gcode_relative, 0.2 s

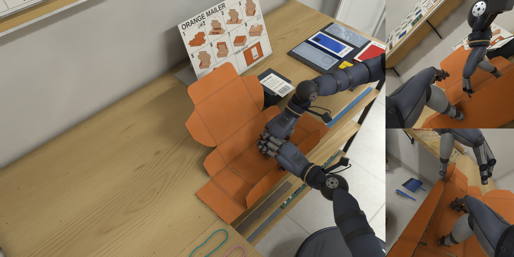R 485 -58 866, 1 1 -100, 40 91 1, 84, tips 13 -3 125, 21 96 125, 5 96 125, -13 97 121, -28 98 106. L 479 36 944, 61 -25 -75, -70 28 -66, 96, tips 16 8 124, 21 -106 124, 4 -106 125, -12 -107 122, -28 -102 103. Base. Camera 406 742 1855, 29 -58 -76, -89 -45 0

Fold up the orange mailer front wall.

T1 G91 G1 X0.0 Y0.0 Z0.0 A0.0 B0.0 C0.0 S69.1
T1 M100 (thumb) 0.9 -0.4 0.0
T2 G91 G1 X-31.9 Y7.0 Z7.5 A-0.9 B-3.4 C0.0 S96.0
T2 M100 (thumb) -0.6 2.3 -0.8
